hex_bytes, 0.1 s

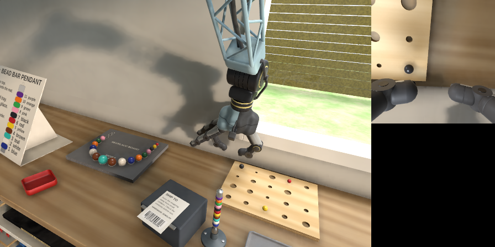R 166 405 623, 2 98 19, -91 -6 40, 35, tips 0 -31 158, 30 125 157, 0 28 160, -30 125 157. Camera 480, 2 44 90, 100 -3 0

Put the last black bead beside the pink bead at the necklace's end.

7E07908188017F2803C4B800800800800800800800800800800800800
